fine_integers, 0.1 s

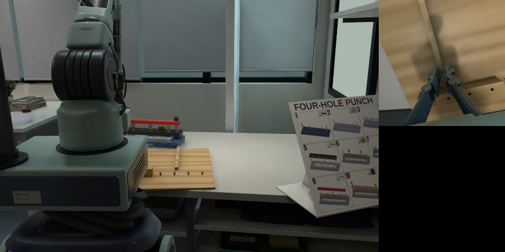R 423 63 32, 3 2 -100, 6 -100 -1, 12. Base. Camera -665 -251 439, 97 6 -25, 6 -100 -2
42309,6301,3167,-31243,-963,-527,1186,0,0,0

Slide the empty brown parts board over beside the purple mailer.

40918,2651,3267,-31262,-2059,-474,18,1,12,-2
